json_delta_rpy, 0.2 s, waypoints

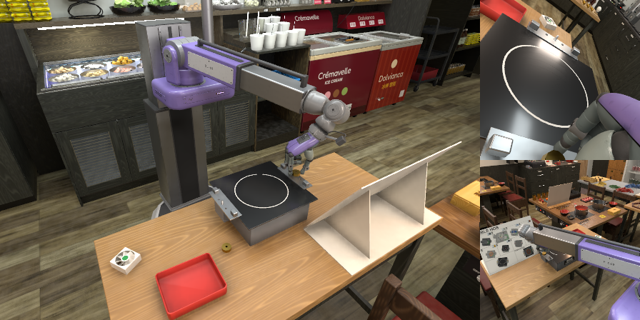R 715 65 114, -1 0 -100, -43 -90 0, 10, tips 15 26 122, 15 67 123, 6 36 86, -9 32 79, -18 32 70. Base. Camera 1265 -534 668, -70 47 -54, 56 83 0

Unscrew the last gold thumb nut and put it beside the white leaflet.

{"arm": {"position": {"x": 0.0, "y": 0.1, "z": 0.7}, "rotation": {"roll": -0.2, "pitch": -0.3, "yaw": 26.6}, "grip": 0.09, "thumb": {"thumb_x": 0.1, "thumb_y": 0.9, "thumb_z": 0.1}, "index": {"index_x": 0.0, "index_y": -3.0, "index_z": 0.0}, "middle": {"middle_x": -0.1, "middle_y": 0.1, "middle_z": 0.2}, "ring": {"ring_x": 0.0, "ring_y": -0.1, "ring_z": -0.5}, "little": {"little_x": 0.4, "little_y": 0.4, "little_z": 0.3}}}
